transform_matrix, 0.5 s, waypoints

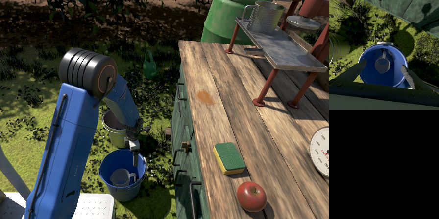R 501 462 365, 0 1 -100, 27 -96 -1, 128. Camera 572 -263 1392, 8 74 -67, 100 -3 9
matrix: 0.962 0.274 0.003 0.501 0.273 -0.962 0.008 0.462 0.005 -0.007 -1.000 0.365; gripper: 0.128

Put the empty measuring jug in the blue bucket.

matrix: 0.962 0.273 0.001 0.502 0.273 -0.962 0.005 0.462 0.003 -0.005 -1.000 0.369
